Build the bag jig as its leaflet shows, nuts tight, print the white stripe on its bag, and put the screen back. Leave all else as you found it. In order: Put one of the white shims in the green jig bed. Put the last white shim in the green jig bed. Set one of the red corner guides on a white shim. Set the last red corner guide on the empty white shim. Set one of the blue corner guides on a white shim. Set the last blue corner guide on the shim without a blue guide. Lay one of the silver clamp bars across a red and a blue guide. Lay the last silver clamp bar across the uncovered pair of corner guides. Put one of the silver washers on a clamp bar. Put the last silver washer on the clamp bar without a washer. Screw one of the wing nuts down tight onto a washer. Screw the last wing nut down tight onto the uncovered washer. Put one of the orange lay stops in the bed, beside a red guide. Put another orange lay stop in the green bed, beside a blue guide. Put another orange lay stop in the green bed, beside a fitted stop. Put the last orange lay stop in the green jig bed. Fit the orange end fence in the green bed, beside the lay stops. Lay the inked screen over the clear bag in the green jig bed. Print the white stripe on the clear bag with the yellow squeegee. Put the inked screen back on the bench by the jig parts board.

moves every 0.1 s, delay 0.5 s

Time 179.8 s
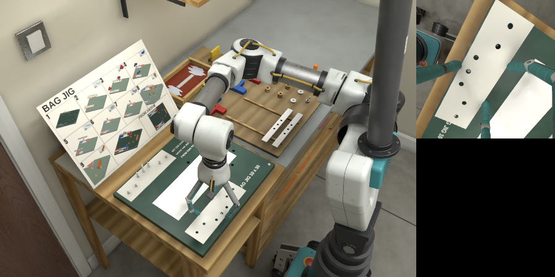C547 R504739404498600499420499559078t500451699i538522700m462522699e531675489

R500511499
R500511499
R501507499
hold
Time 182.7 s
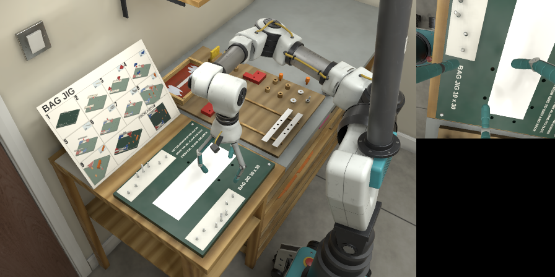C547 R515732440498600498446500584093t500447699i545526700m454527700e554674520

R523499575501522499500
R523499575501522499500
R523499575500522499500
R523499575501522499500
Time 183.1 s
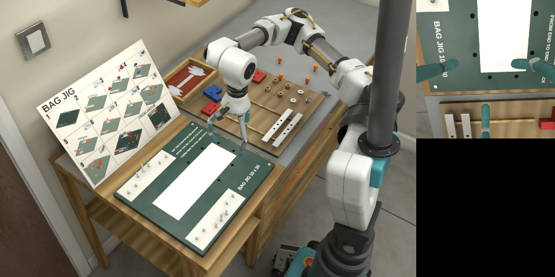C547 R523732467498600499470501595093t500447699i545526700m454527700e578675535

R522499575501522500500e561504505
R522499574501522500500e554501501
R523498574501521500500
R523498575501521499500
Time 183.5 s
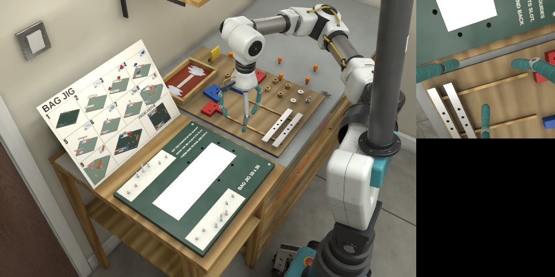C547 R531732493499600499496501600093t500447699i545526700m454527700e603678543

R523499575501522499500
R523499575501522499500
R522500573501522500500
R521501568501520500500
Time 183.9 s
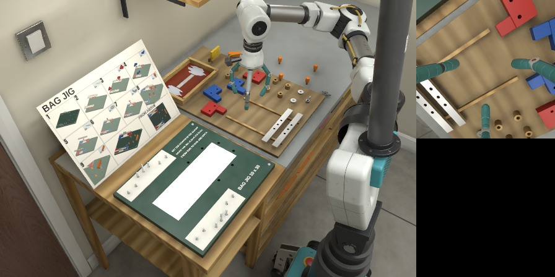C547 R538732520499600499522501598093t500447699i545526700m454527700e622679544

R516508551501515500500
R510514531501509500500
R504513513
hold
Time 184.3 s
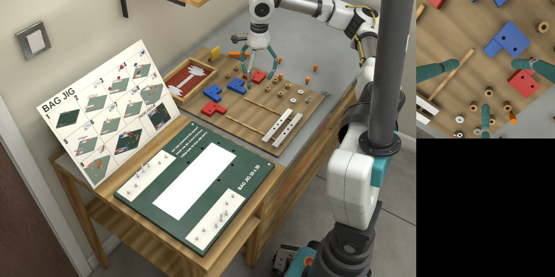C547 R546732546500600499546501589093t500447699i545526700m454527700e633680543

R500501499
R500499498501500500500
hold
Rt500503501i498499500m502499500
